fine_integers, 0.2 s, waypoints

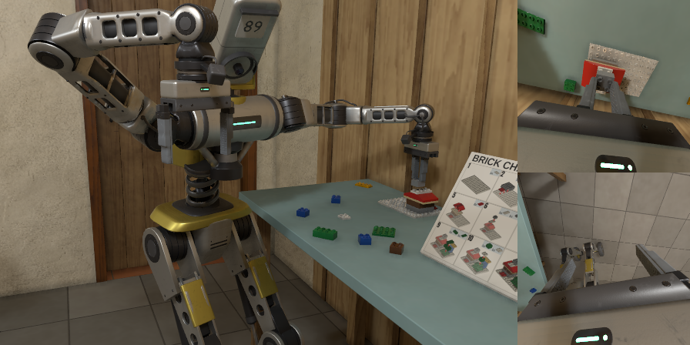R 369 -321 344, 0 0 -100, 0 -100 0, 110. L 250 641 126, 1 0 -100, -95 31 -1, 25. Base. Camera 1036 -780 497, -72 65 -23, 67 74 1
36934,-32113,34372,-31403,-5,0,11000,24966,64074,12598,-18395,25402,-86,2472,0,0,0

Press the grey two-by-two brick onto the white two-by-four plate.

36938,-32109,34369,-31404,-6,2,11000,25026,64097,11730,-18331,25551,72,0,4,-5,-3
